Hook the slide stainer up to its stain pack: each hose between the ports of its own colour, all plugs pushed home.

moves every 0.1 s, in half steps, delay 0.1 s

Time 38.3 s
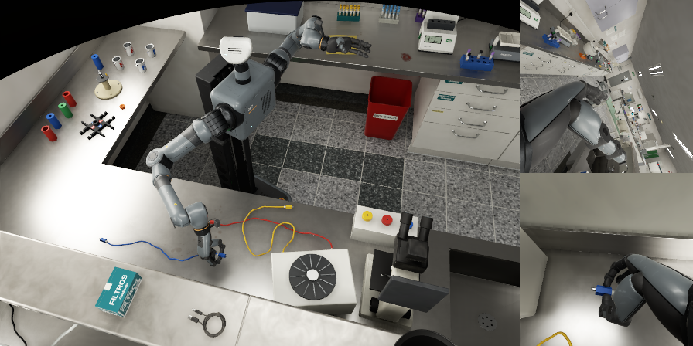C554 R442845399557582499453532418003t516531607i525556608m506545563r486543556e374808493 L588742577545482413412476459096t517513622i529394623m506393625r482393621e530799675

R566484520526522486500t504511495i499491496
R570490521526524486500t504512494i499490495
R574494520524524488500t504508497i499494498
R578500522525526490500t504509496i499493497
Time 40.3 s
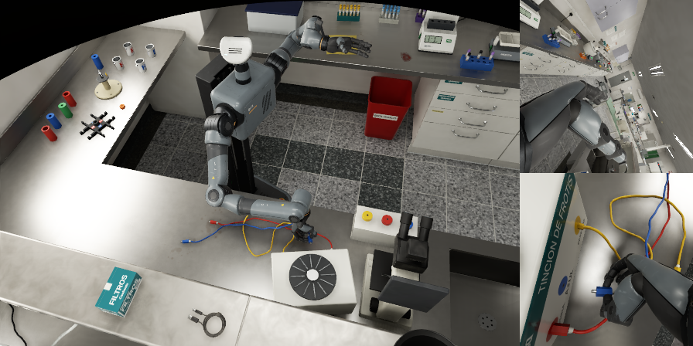C554 R532859419560570461431570520002t514532607i525555609m506545563r486543556e440820454 L588742577546482413412476459096t517513622i529394623m506393625r482393621e530798675

R502506498500502500500t505516493i499486491
Rt504511496i499490495
Rt504508497i500492496
hold
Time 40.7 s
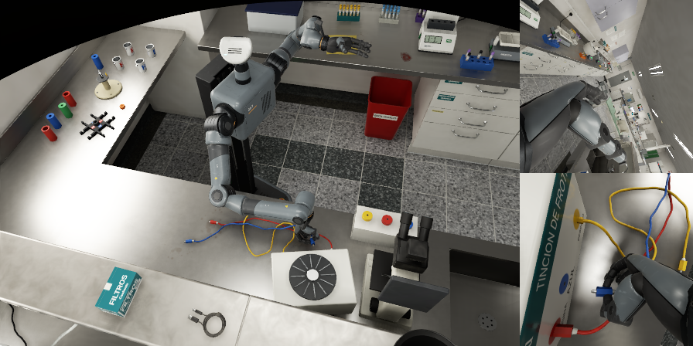C554 R534861418558570459432570522002t514532607i525555609m506545563r486543556e442821454 L588741577545482413412476459096t517513622i529394623m506393625r482393621e530799675

R499500496t504509497
R499498482504504499500
R499498468508508499500e516500499
R500498462512510500500
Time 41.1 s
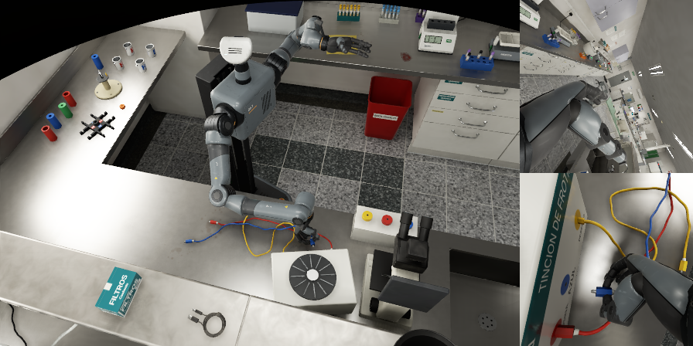C554 R534861417558571459432569523003t514531608i525555609m506545563r486543556e443821454 L588742577545482413412476459096t517513622i529394623m506393625r482393621e530799675

R498500462512510500500
R500498465508508501500
R499500472506506501500
R499498482504504499500
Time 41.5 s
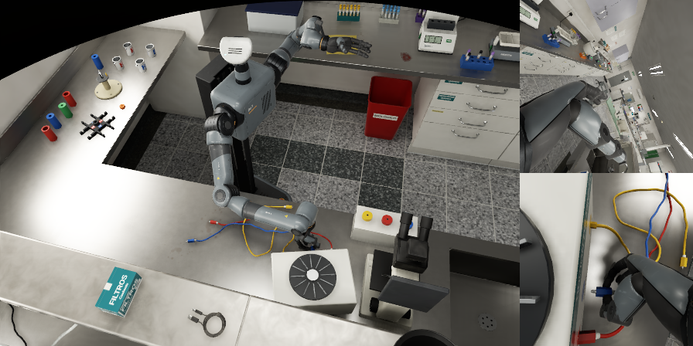C554 R533861409555574461434567533003t514531608i525555609m506545563r486543556e447819453 L588742577545482413412476459096t517513622i529394623m506393625r482393621e530799675

R498500490
R499500494
R499500494
R499500492
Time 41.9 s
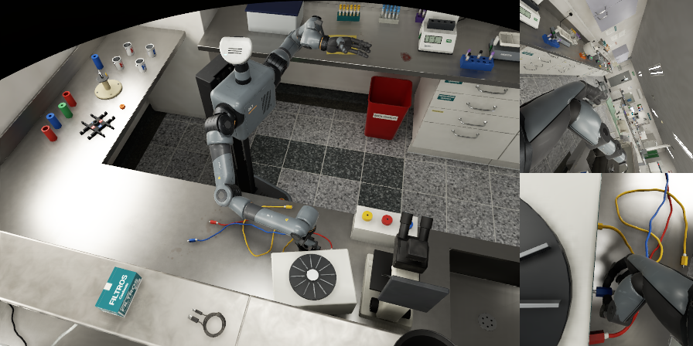C554 R533861406555575462434566536003t514531608i525555609m506545563r486543556e448818453 L588742577545482413412476459096t517513622i529394623m506393625r482393621e530799675

R498500490498502500500t504511496i499490495
R500498488t504513495i499488494
R500498486498504500500t505514494i499487493
R499500484t506516493i499485491
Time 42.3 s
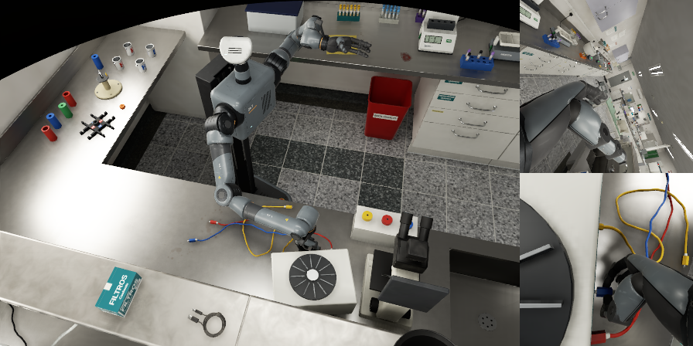C554 R533861406554574461435567536002t514532608i525556609m506545563r486543556e449818453 L588742577545482413412476459096t517513622i529394623m506393625r482393621e530799675

R499500482t506517492i499484490
Ri498483489
hold
hold
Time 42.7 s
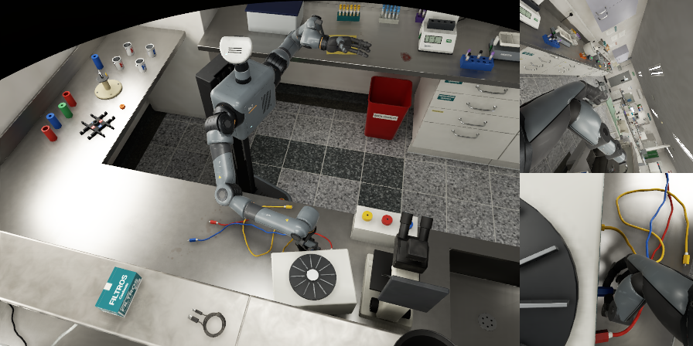C554 R533861405554574460435567536001t513534607i525556609m506545563r486543556e449818453 L588742578545482413412476459096t517513622i529394623m506393625r482393621e530799675

R500500486504502499500t507518491i498481487
R499500484508502501500
R499498484
R499498482502500500500
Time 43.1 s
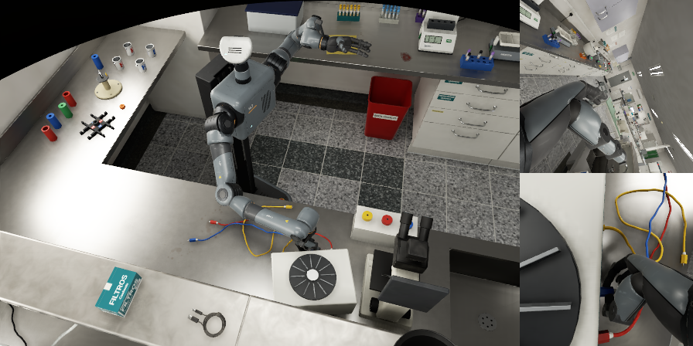C554 R533861404553576462435565539000t512534607i525556609m506545563r486543556e450817453 L588741578545482413412476459096t517513622i529394623m506393625r482393621e530799675

hold
hold
hold
R503498483500502500500
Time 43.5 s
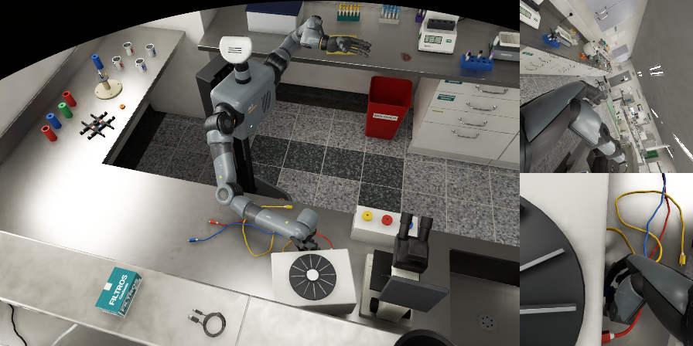C554 R533861404553576463435565540000t511535606i525556609m506545563r486543556e450817453 L588741578545482413412476459096t517513622i529394623m506393625r482393621e530799675

R505498481502504500500
R505498479
R502498477
hold
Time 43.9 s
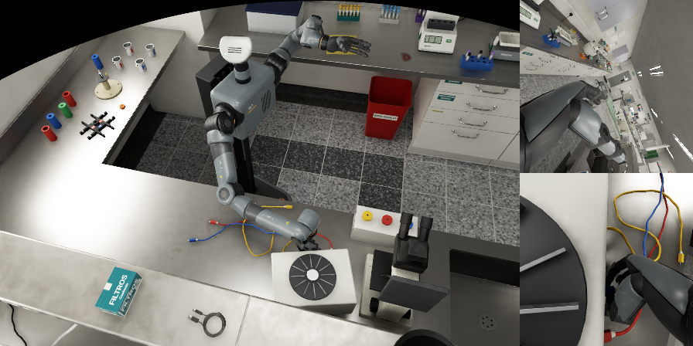C554 R533861404552577463435564542000t511536606i525556609m506545563r486543556e451817453 L588741578545482413412476459096t517513622i529394623m506393625r482393621e530799675

L501500492
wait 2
R502498477
R504498477498502498500
R504498475
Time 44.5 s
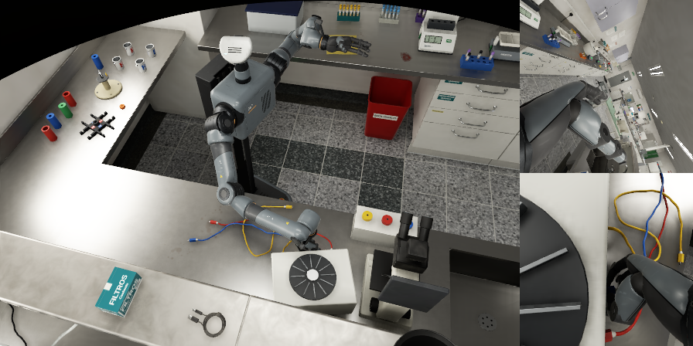C554 R533861404552577463435564542000t510536606i525556609m506545563r486543556e452816452 L588741578545482413412476459096t517513622i529394623m506393625r482393621e530799675

R503500479
hold
hold
hold
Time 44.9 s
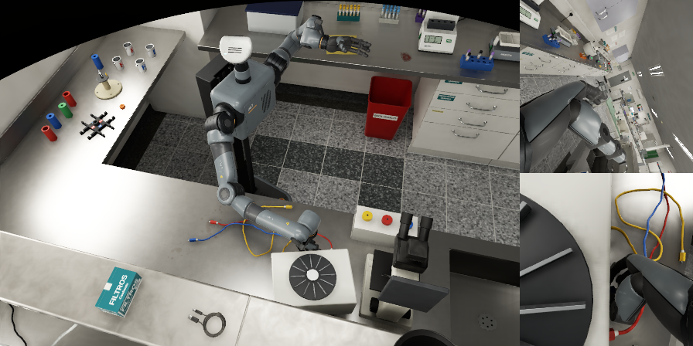C554 R534861403552576462436565542000t510536606i525556610m506545563r486543556e452816452 L588742578545482413412476459096t517513622i529394623m506393625r482393621e530799675

hold
R502498486t509515493i498482488m500499501r500500501
R500498490t508507497i499491494m500499505r500498504
R501498494500500500500t506499500i500501498m500500507r500498508
